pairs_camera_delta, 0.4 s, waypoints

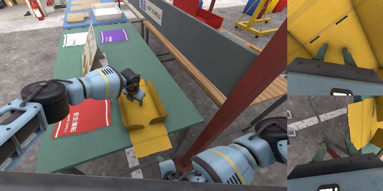R 72 298 536, -15 16 97, -22 -97 13, 60. L -42 36 745, 9 54 84, 86 38 -34, 50. Base. Camera 1395, 0 -67 -75

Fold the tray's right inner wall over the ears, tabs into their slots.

R: position x=-8 y=+9 z=+22 rotation rx=+1.9 ry=-0.6 rz=+0.4 | L: position x=-1 y=+7 z=+10 rotation rx=+0.3 ry=-0.2 rz=+0.2 | base forward=+0 left=+0 turn_left=+0.0
